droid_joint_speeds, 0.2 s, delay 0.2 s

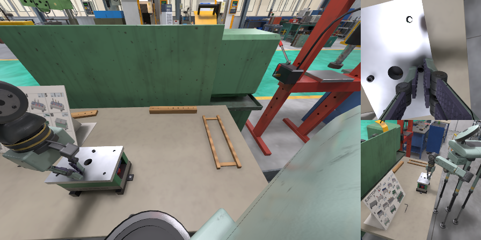R joints -89 107 60 126 58 102 90, 530 113 155, 0 0 -100, -70 71 0, 8. Torso joints 618. Base. Camera 224 -48 504, 61 -42 -67, -57 -82 0

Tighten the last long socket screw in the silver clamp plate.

[0.01, -0.02, -0.01, 0.00, 0.00, 0.01, 0.11, 0.88, 0.000, 0.000, 0.000, 0.00]
